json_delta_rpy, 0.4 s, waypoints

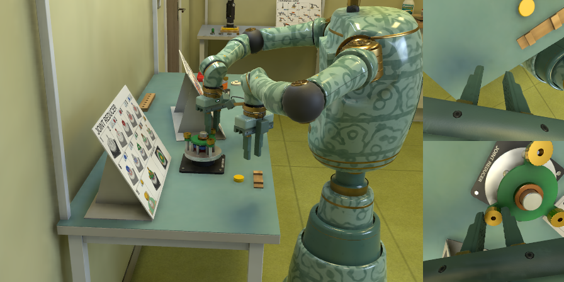R 478 -23 935, 0 -1 -100, 67 74 0, 25. L 331 240 965, 0 -1 -100, -71 -70 0, 30. Base. Camera 306 1572 1538, 10 -92 -37, -99 -11 2

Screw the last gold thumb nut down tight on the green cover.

{"right": {"position": {"x": -2.0, "y": -0.3, "z": -0.4}, "rotation": {"roll": 0.0, "pitch": 0.0, "yaw": -14.7}, "grip": 0.00}, "left": {"position": {"x": 0.1, "y": -0.1, "z": 0.0}, "rotation": {"roll": 0.2, "pitch": 0.2, "yaw": 0.1}}, "base": {"forward": -0.2, "left": 0.4, "turn_left": 0.0}}
